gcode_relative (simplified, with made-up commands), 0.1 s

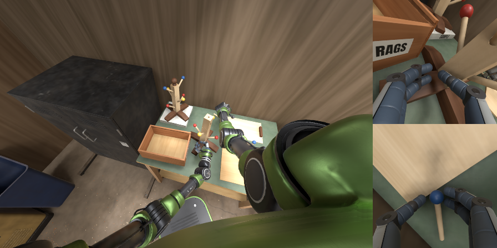R 625 -591 22, 3 -15 -99, -35 92 -15, 31, tips 0 -25 145, 12 24 147, -12 23 147. L 468 -275 62, 91 -10 -40, 10 -89 44, 10, tips 0 14 145, 12 -13 147, -12 -13 147. Camera 100 -27 882, 56 -22 -80, -36 -93 0

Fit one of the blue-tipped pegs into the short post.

T1 G91 G1 X0.0 Y0.0 Z0.0 A0.0 B0.0 C0.0 S21.9
T1 M100 (middle) 0.0 -1.0 0.0
T2 G91 G1 X0.0 Y0.0 Z0.0 A0.0 B0.0 C0.0 S12.3
